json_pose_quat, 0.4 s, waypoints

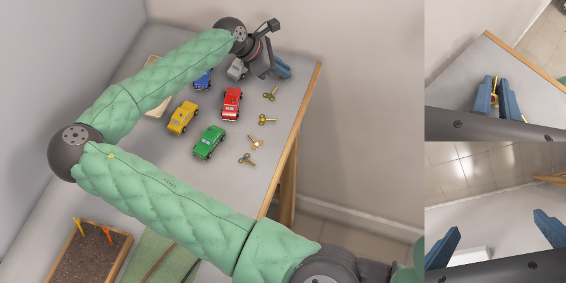R 636 83 1049, 0 0 -100, 0 100 0, 110. L 705 513 836, 30 -60 -74, -89 -45 0, 12. Camera -410 193 2146, 52 26 -81, 36 -93 -7
{"right": {"position": [0.636, 0.083, 1.049], "rotation": [0.001, 0.000, -1.000, 0.001], "gripper": 0.110}, "left": {"position": [0.705, 0.513, 0.836], "rotation": [0.188, 0.794, -0.490, 0.307], "gripper": 0.012}}

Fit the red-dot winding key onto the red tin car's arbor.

{"right": {"rotation": [0.000, 0.000, -1.000, 0.001]}, "left": {"position": [0.705, 0.513, 0.835], "rotation": [0.192, 0.792, -0.493, 0.304], "gripper": 0.009}}
